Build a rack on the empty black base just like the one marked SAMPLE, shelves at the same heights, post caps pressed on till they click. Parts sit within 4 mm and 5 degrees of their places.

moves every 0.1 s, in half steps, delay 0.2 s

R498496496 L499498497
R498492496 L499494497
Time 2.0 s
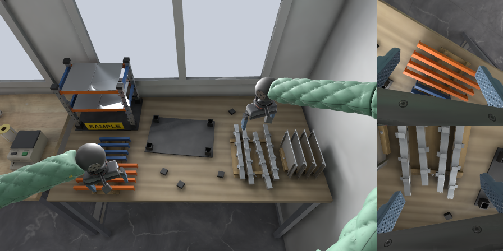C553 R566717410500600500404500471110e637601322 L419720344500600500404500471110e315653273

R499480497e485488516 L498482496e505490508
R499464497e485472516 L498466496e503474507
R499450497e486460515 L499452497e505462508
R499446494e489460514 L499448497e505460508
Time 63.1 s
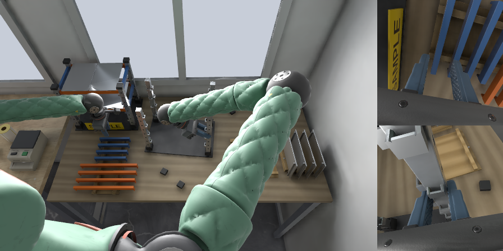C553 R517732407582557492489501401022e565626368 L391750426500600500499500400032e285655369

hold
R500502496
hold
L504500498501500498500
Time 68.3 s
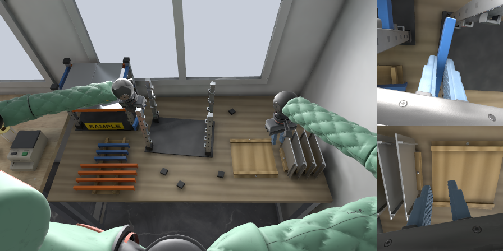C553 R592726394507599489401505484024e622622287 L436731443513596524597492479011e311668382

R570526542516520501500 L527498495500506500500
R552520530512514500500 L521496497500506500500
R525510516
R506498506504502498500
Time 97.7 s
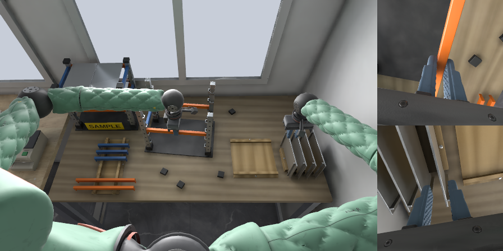C553 R608733404506600500400506501024e622625288 L479734412500600500490500401012e353663397

L497518498
L497512498
hold
hold
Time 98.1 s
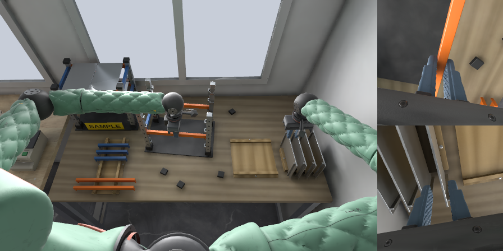C553 R608733404506600500400506501024e622625288 L478738412500600500489500401012e353665396

R499510494
R498526492
R498536492498498499500e490510534
R499538494e489508540
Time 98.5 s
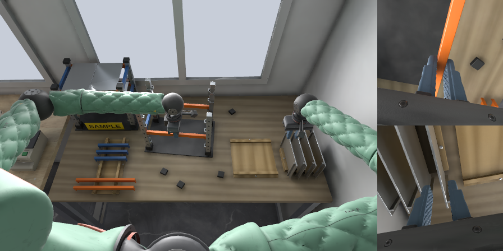C553 R608736404506600500400506501024e622626289 L478738412500600500489500401012e353665396

R499536497500500500500e489514536
R499532497e490520531
R500524496e491514530
R500518496
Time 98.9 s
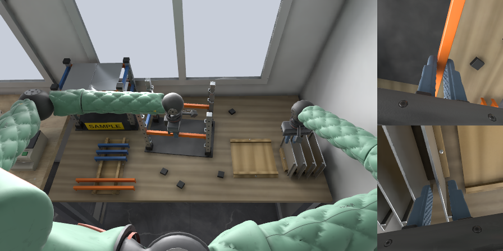C553 R609744404506600500400506500024e621627292 L478738412500600500489500401012e353665396

R499508497
R497500498
hold
R497496498500500500476 L498498499500500500510
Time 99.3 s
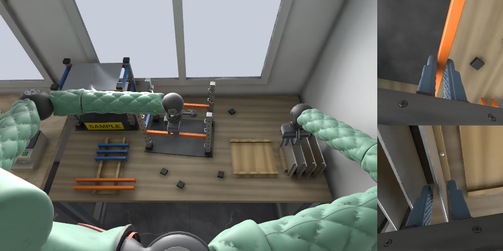C553 R609747403506600500400506500024e620628293 L478738412500600500489500401012e353665396

L498498499500500500508
hold
hold
R498494496 L497494498
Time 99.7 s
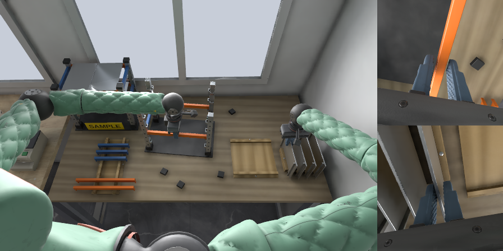C553 R609747403506600500400506500004e620628293 L478738412500600500489500401020e353665396

R498482496 L497484498
R497466498 L497472498
R494450498503498499500 L489454498
R488438500503494499500 L478440498
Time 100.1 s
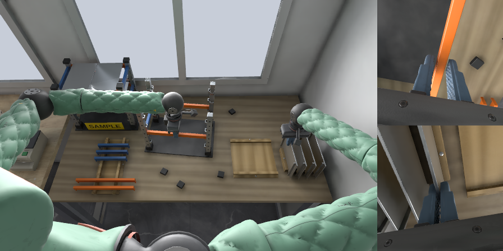C553 R609745403506600500400506501004e621628292 L478735412500600500489500401020e353664397

R481432500508490498500 L460428496
R475428506515484498500 L446420492500498500513
R465424506522476499500 L434418484
R458424507524472499500e508488469 L426428472498496499500
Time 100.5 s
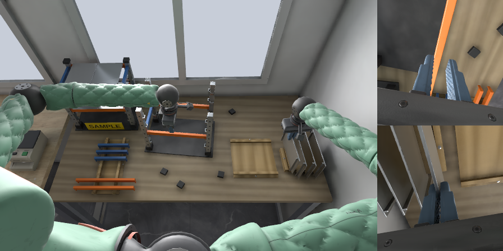C553 R606732404506600507400507494004e623625285 L471721412500600500490500400023e345657398

R451426507526472500500e505490473 L420446454
R445430508526472500500e505492473 L417464440500498500500
R442440506526472500500e504496479 L421490431500498500500
R435444506527472498500 L421506426
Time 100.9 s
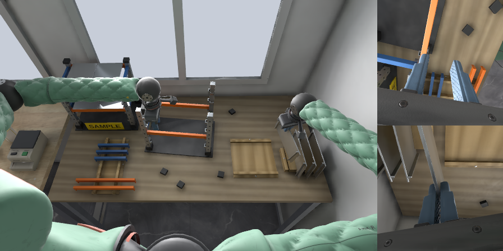C553 R596717406504596527404511475004e624623274 L455710403501600500492500400033e328652395

R427448506527472498500 L417524433499496502500
R426454505526472500500 L413532450
R422458503526470500500 L408544473
R420458504527470498500 L408552496497498501500
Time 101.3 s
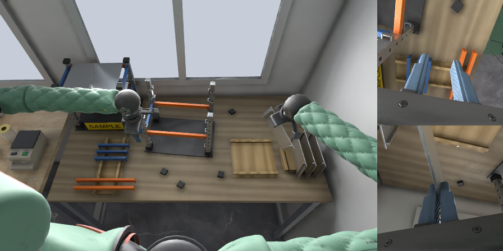C553 R582707408497589545411518459004e625623268 L438714390500600500494501400033e312654387

R417462504527472498500 L410558519498496499500e433510456
R418464503527472498500 L414560535500496500500
R419466501526472500500 L422558545
R417468500526472500500 L425560552500498500500
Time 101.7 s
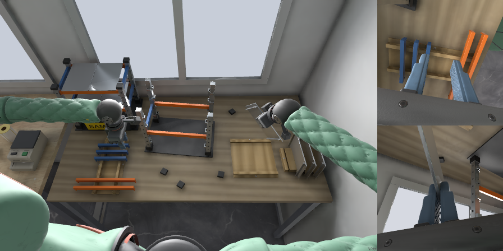C553 R565699409487579560421529445004e625623265 L420726394501600500496500400033e295656377

R417468500527472498500e502496520 L428558554500498500500
R415468500527472498500 L427558556500498500500
R415468500529472499500 L426558557502496501500
R411470498526470500500 L430556555
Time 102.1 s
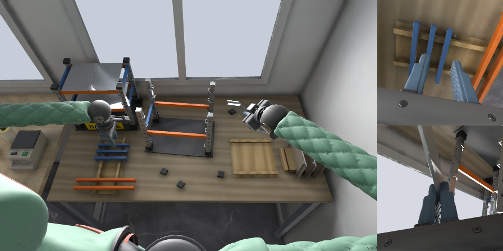C553 R548693410474566570434541437004e625623266 L405739405500600499497499400033e286658369

R414470498526472500500 L443544545
R412470497527472498500 L453534537501498498500e496502495
R415474496527472498500 L474518519
R415472496527472498500
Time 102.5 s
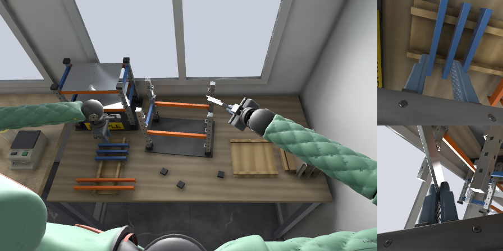C553 R530688410459552575448554434004e625625271 L392749416500600499499499400033e281659365

R413472495529470499500
R415472496529472499500
R414474498527472498500 L499498497
R411474496527472498500
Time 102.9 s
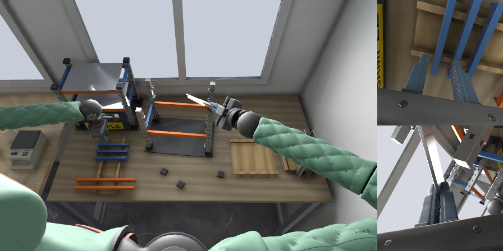C553 R512683410444538574462568437004e624628278 L391750417501600500500500400033e281658365

R411474496527470498500
R412474497526470500500
R414474498529472499500
R415476496529474499500
